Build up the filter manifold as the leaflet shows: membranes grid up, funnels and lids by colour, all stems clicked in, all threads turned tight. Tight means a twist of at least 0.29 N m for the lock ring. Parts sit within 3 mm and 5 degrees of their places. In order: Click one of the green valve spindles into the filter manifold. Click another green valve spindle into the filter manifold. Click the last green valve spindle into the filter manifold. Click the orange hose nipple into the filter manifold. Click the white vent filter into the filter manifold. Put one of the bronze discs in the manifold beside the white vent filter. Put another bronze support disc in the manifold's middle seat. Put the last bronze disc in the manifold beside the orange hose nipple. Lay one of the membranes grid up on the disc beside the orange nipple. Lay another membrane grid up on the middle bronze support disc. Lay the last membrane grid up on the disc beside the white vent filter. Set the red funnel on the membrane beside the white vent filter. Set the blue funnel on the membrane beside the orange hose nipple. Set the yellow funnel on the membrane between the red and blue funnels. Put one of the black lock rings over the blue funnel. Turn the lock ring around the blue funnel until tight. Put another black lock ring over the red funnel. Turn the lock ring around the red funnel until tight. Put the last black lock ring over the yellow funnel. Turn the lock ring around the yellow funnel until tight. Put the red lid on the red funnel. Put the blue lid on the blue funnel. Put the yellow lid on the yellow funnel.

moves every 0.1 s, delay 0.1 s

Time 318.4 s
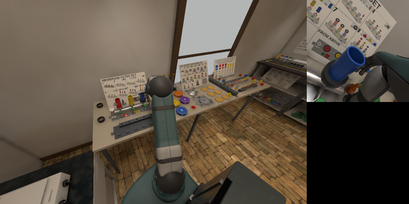C541 R483651444498600510484490598061t515508624i523582625m506585625e504556336 E462541

R478500483499496500500
R472502486495495498500t505501501
R470503497493495498500t507503501
R471502509494496499500t506505501
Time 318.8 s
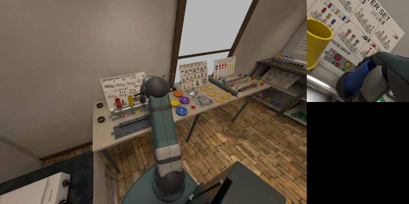C541 R473651441498600509478490597067t511504624i524586625m506585625e501555335 E462541

R473500504495496499500t504507500
R478498481496495499500t502508500
R491498463497497499500t499503500
R510499462498500500500t498499500
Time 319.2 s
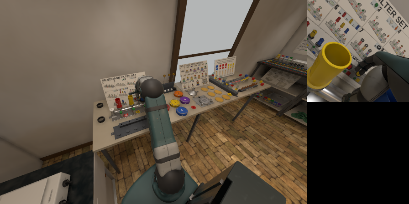C541 R462652438500600501471499596062t517509624i524586625m506585625e497558336 E462541

R520502480497503499500
R518501506495504499500
R521500521495505498500t499499500
R538500521497507499500
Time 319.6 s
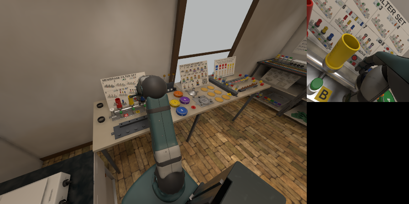C541 R467651430501600497473503596063t516508624i524586625m508587625e499553332 E462541

R543500513498508500500
R528501504m497490500
Ri499492501
Ri499491501m500499501
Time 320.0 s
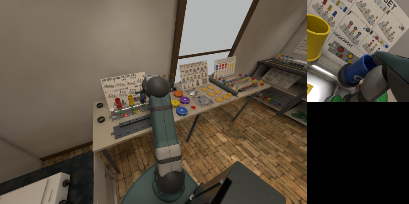C541 R479651436501600494481506598066t515508624i524593625m506586625e503555335 E462541

R502501498i499489501
R502501497i499489500m501501500
R509502489503501500500i499488500
R518503483505502501500i499487500m500501500
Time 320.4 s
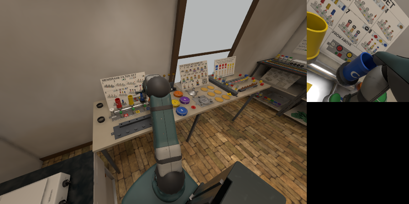C541 R480651436501600494482506598065t515508624i524591625m506585626e503555335 E462541

R519501497508503501500i499485500
R513498521511502501500i500486500
R495498535510500501500i501496500
R478501531508497501500i501506501
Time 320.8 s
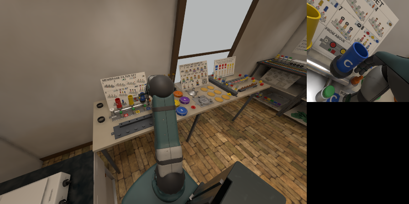C541 R486651438499600506485494599059t515508624i523578625m506586626e506553334 E462541

R474500509505496501500i501508501
R478500488502496500500i500506500
R475502483497495499500
R473504492493495498500t508502501
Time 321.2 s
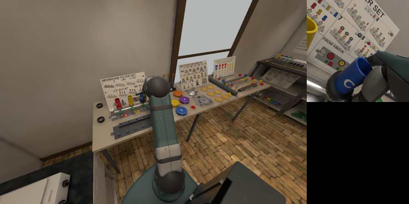C541 R476651443497599513481487597065t509506624i524585626m506586626e501556336 E462541

R473503504493496498500t508505501i500501500
R474501510495496499500t506507501
R477499493496496499500t503507501
R484498469496496499500t500504500
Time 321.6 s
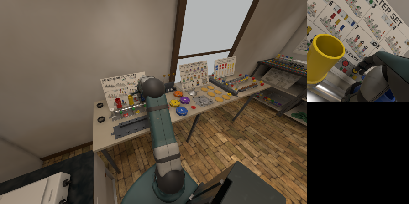C541 R465652442499600504474496596065t517506625i524586625m506586626e498559338 E462541

R501497461497498499500t498500500
R517501469498501499500t497498500
R520502493496503499500
R517499516494504499500
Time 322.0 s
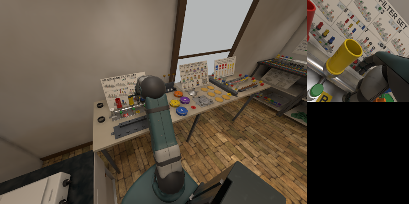C541 R465652429500600500471500596062t516509625i524586625m506586626e498552331 E462541

R528499523495506499500
R546500517499508500500
R549501500502508501500m496494499
R540502487504506501500t500496499i498498500m497494499
